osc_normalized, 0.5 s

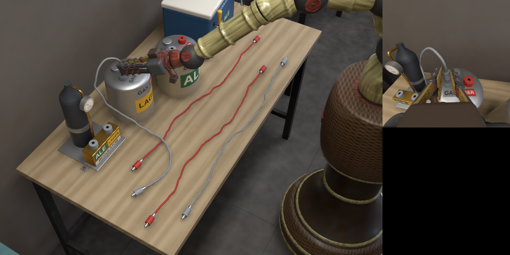R 922 197 268, 91 -3 -41, -4 -100 0, 18. Base. Camera 314 1349 1460, 19 -61 -77, -96 -29 -1

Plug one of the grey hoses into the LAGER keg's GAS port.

[-0.008, -0.002, -0.077, -0.002, 0.028, -0.001, 1.00, 0.000, 0.000, 0.000]
